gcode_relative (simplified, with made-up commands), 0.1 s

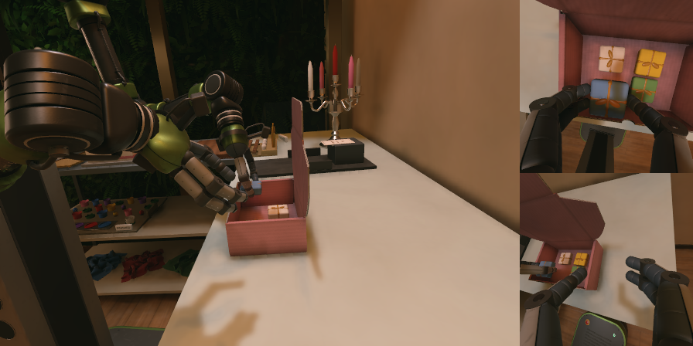R 557 -197 185, 60 39 -70, 32 -92 -23, 54, tips 0 -36 145, 12 35 146, -12 35 146. L 537 49 95, 19 11 -97, 14 -99 -9, 48, tips 0 35 145, 12 -29 147, -12 -29 147. Base. Camera 671 -584 331, -16 94 -31, 99 14 -8

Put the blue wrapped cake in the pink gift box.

T1 G91 G1 X0.0 Y0.0 Z0.0 A0.0 B0.0 C0.0 S54.7
T2 G91 G1 X0.4 Y0.4 Z-11.2 A0.0 B0.0 C0.0 S32.8
